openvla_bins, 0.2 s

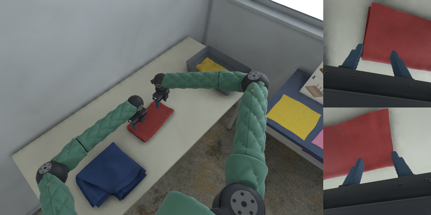R -2 -29 1413, 1 59 81, 64 -63 45, 61. L -137 102 1318, 1 59 81, 63 -62 45, 61. Base. Camera 1219, -1 -59 -81

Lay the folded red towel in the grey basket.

128 129 129 128 128 128 141 128 129 129 128 128 128 141 128 128 128
